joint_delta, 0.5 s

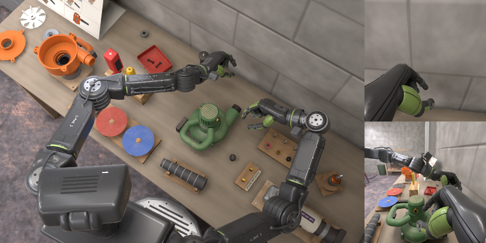R joints 58 36 -33 60 116 -95 -34, 516 -196 221, -45 54 -71, 48 82 32, 12, tips 15 28 124, 15 66 125, 7 44 74, -10 40 66, -22 39 60. L joints 79 14 -89 69 27 -38 109, 693 -65 184, 32 -61 -73, -95 -23 -23, 12, tips 15 -28 125, 15 -65 125, 7 -44 74, -10 -41 66, -21 -39 59. Torso joints 448. Base. Camera 57 -246 1363, 30 20 -93, 45 -89 -5

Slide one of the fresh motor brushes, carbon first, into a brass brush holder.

R504494497495496502500499t500499500i500500500m500500500r500500500l500500499 L499502499495504507497501t500500500i500500500m500500500r500500500l500500500 B487480438
